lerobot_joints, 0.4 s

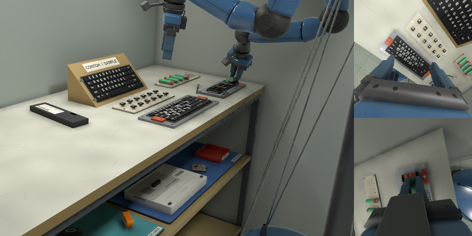R joints 4 -13 94 -31 -70 107, 381 -343 50, 18 -49 -85, -95 15 -29, 17. L joints -11 9 103 1 -106 -143, 502 132 205, 12 -4 -99, 43 -90 9, 94. Torso joints 845. Base. Camera -15 1369 443, 33 -89 -32, -93 -37 7
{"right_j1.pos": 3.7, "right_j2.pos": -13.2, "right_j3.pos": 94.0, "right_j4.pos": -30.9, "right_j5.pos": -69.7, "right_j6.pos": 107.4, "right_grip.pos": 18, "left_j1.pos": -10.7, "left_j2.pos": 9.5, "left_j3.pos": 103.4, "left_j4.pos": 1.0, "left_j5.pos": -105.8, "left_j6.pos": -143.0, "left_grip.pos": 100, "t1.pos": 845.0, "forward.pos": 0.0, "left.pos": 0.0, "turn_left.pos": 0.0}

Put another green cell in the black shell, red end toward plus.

{"right_j1.pos": 3.7, "right_j2.pos": -13.0, "right_j3.pos": 93.2, "right_j4.pos": -31.1, "right_j5.pos": -69.1, "right_j6.pos": 107.8, "right_grip.pos": 12, "left_j1.pos": -10.7, "left_j2.pos": 9.5, "left_j3.pos": 103.3, "left_j4.pos": 1.0, "left_j5.pos": -105.8, "left_j6.pos": -143.0, "left_grip.pos": 100, "t1.pos": 845.0, "forward.pos": 0.0, "left.pos": -0.1, "turn_left.pos": 0.0}
